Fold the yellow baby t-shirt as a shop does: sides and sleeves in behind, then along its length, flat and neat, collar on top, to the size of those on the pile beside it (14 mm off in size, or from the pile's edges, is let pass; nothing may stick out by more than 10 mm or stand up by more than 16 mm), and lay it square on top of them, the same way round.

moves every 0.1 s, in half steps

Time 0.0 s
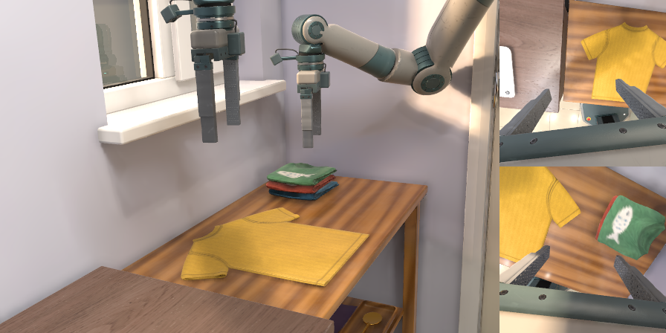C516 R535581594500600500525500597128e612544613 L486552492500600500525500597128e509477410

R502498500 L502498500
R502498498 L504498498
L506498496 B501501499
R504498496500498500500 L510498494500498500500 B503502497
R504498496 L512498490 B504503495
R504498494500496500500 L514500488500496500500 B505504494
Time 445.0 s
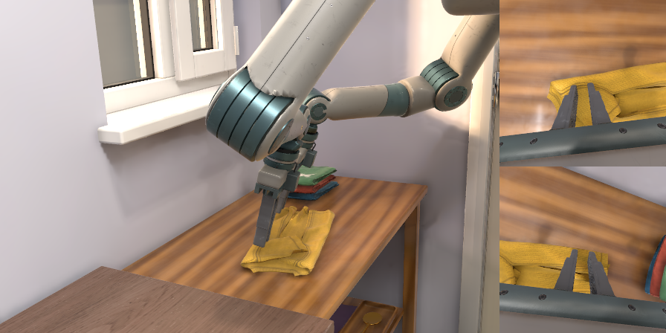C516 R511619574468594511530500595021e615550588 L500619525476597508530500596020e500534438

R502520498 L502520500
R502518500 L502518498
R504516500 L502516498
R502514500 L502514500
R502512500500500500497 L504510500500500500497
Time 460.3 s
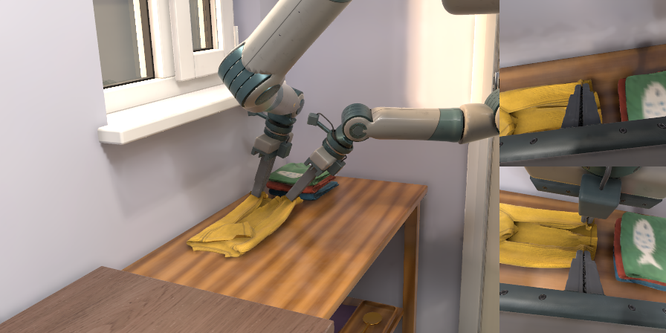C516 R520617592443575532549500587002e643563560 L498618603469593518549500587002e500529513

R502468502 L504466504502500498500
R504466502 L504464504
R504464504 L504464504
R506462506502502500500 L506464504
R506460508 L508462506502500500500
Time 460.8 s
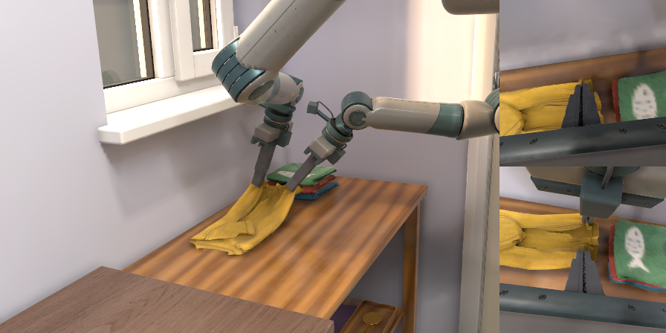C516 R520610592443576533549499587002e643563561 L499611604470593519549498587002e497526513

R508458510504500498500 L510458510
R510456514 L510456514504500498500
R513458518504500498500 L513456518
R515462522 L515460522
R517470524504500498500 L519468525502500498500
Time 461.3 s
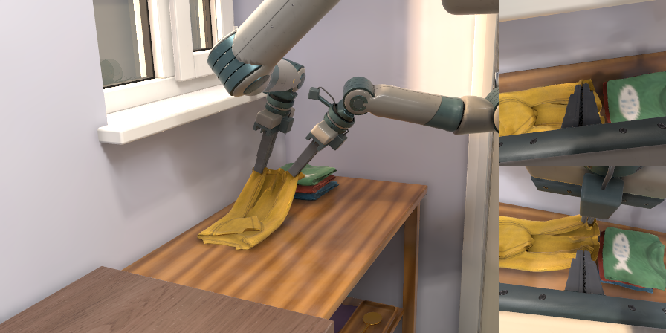C516 R522601596444575535549496587002e644563563 L501602608470593521549496587002e496524514

R519476529 L519478529504500498500
R523484535504500498500 L521486533504500498500e517502522
R523490537 L523490537504500498500
R517494528 L519494529
R512496516
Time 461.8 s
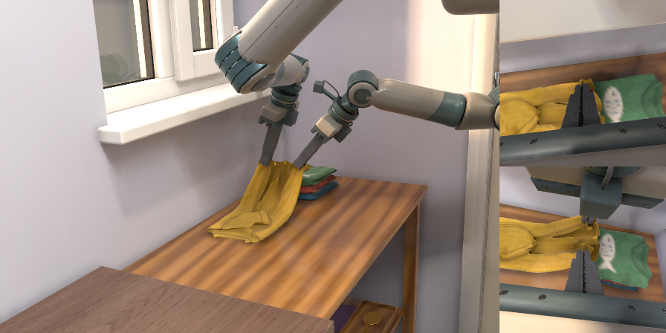C516 R526599603445575536549494587002e646562567 L505600615472593522549494587002e499523519

hold
hold
hold
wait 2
R500500498 L502498498
hold
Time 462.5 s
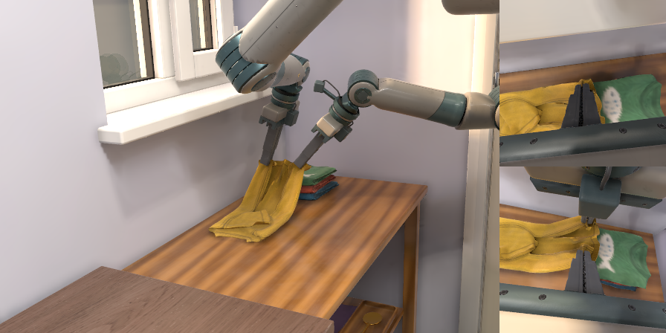C516 R526599603445575536549494587002e647562568 L505600615472593523549494587002e499523520

hold
hold
hold
R512496516502500498500 L512496516502500500500
R521494535e513496532 L521496535
R531494551504500498500e523494543 L531494551504500498500
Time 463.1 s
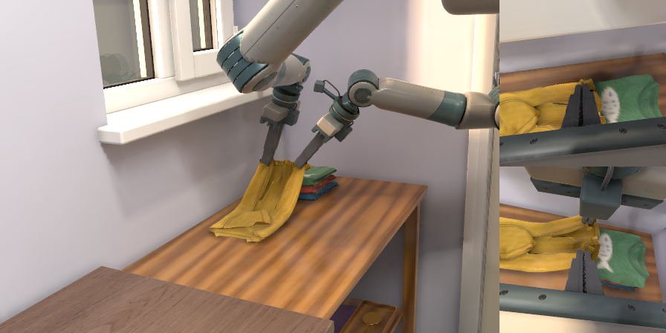C516 R527599605446575537549493587002e647562569 L506600617472593523549493587002e500523521

R534496557 L534496555
R534498555 L534496555
R531498551 L533496551
R529498549 L529498547
R529500547 L529500547
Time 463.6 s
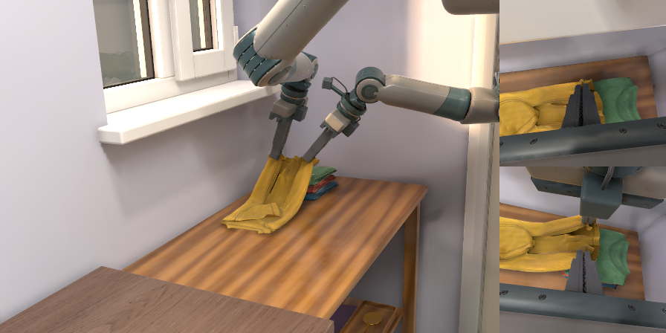C516 R534599616446575538549492587002e653561577 L513600628473593524549492587002e508522531

R527502545 L529502545e533478551
R527502545 L527502545e533476551
R525504541 L523502539
R523504537 L521502535
R519504529 L519502529
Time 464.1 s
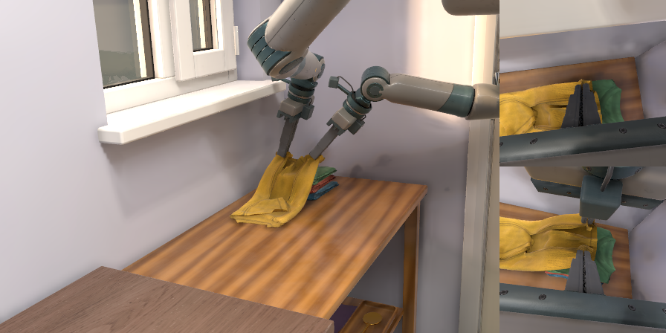C516 R539600626446575538549492587002e658559583 L518601637473593524549492587002e515518541

R515504524 L515504522
R513506520 L513506520
R512508516 L512506516
R510508514 L512506514
R510508512 L510508512500500502500
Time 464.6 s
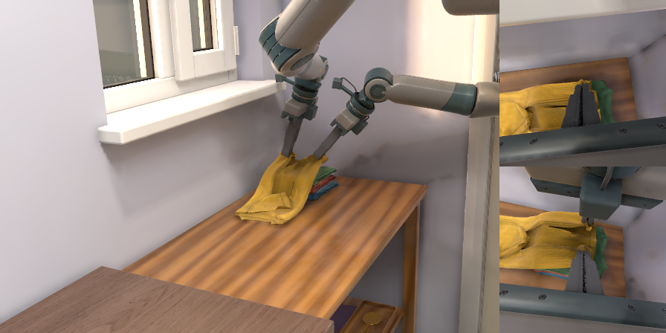C516 R542601630446575538549492587002e661558586 L521602642473593524549492587002e520517546

R508508510498500500500 L508508510
R506508508 L506508508e523488521
R504506504498500502500 L504506504e513486520
R504506502 L504504504500500500500
R502504500
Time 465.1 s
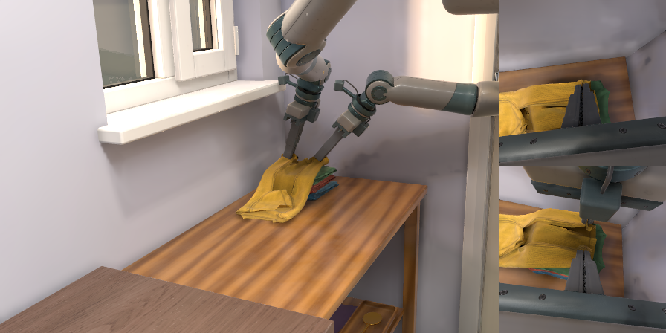C516 R543603632445575537549493587002e662558587 L522604644472593524549493587002e524515549

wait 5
R500496498 L500496496
hold
L498496496
hold
hold
Re492504492
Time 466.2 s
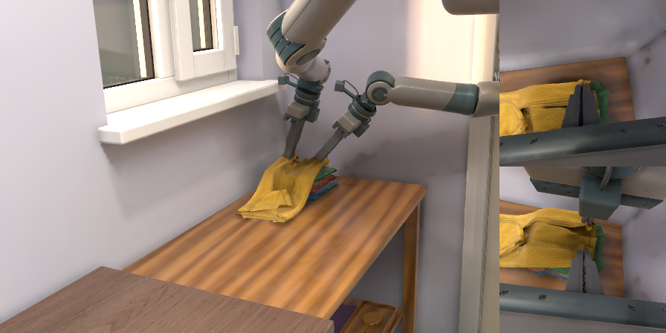C516 R543603633445575537549493587002e662558587 L522604645472593524549493587002e524515549

Re485512470
R498498496e476518445
Re468522429
Re464520425
Re470514441
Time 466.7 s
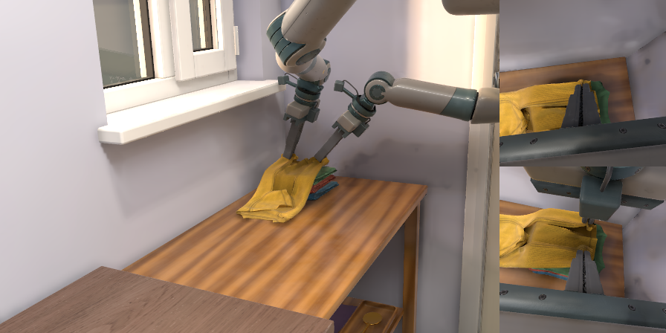C516 R543603633445575536549493587002e659561577 L522604645472593524549493587002e524515549

R502498498
hold
hold
hold
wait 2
R500500498 L500500496498500500500
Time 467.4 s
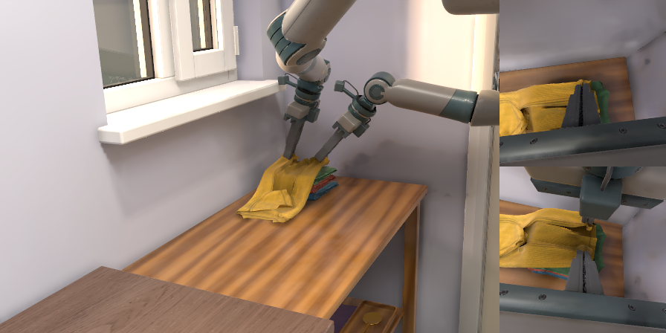C516 R543603633445575537549493587002e657562572 L522604645472593523549493587002e524515549

R500502498 L500502496
R502504498498500500500 L502504498
R502506498 L502506498
R504508498 L502508498498500502500
R502510498498500502500 L502510498
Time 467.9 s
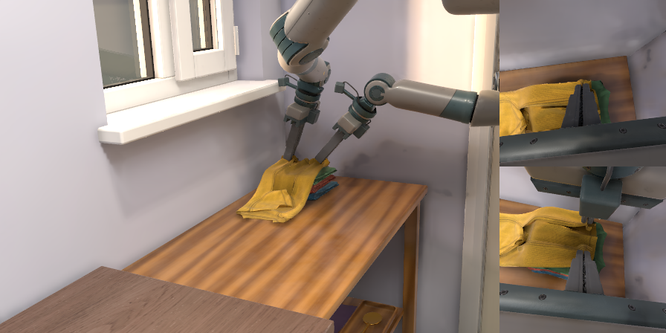C516 R543605633445575536549494587002e657562572 L522606645472593522549494587002e526515550

R502512498 L502510498
R502512498498500502500 L502510496498500502500
R502510498 L502510496
R502510498498500502500 L502508496
R502508498 L502508498
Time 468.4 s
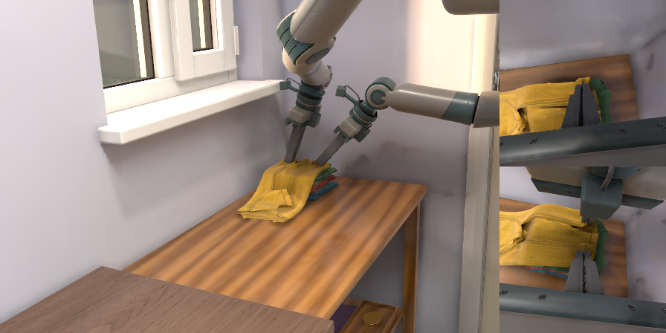C516 R544607633444575535549496587002e658562572 L523608645471593521549496587002e529515552

R502506496 L500506498498500500500
R502504496
hold
L500506496500500500500
hold
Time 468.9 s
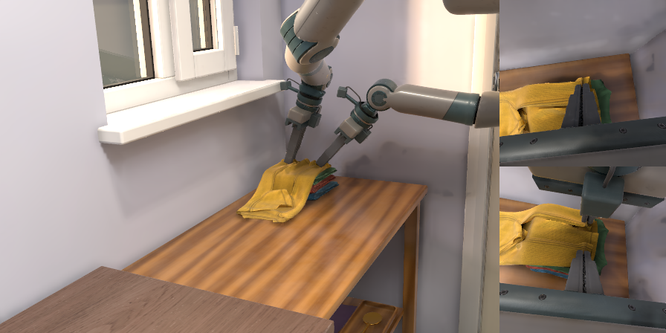C516 R544608633443575535549496587002e658562572 L523609645470593520549497587002e531515553

hold
hold
hold
R502502498 L500502496
R502500498498500498510 L500502498500500500510
R504498502498500498507 L502502502500500500507
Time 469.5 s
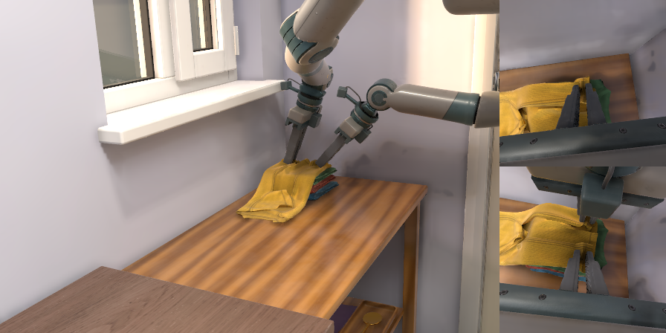C516 R544608633444575535549496587012e658562572 L523609645470593520549497587012e531515553

R506498504 L504502504
R506498508500500500506 L506500506500500498504
R506500508500500500511 L506500506502500498510
R504500506 L506502506
R504500506500500498506 L504502504500500500505
